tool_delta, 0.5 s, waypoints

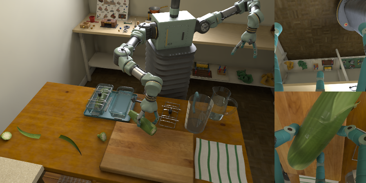R 44 884 783, -17 97 -16, 71 23 67, 72, tips 0 -50 146, 35 20 146, -35 21 146. L 735 729 1282, 0 100 0, -97 0 -24, 142, tips 0 82 147, 71 -41 147, -71 -41 147. Base. Camera 1031, 0 65 76, 100 0 0

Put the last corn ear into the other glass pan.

R675537472484512568485t500514498i495489498m504490499 L500500500 B500500500
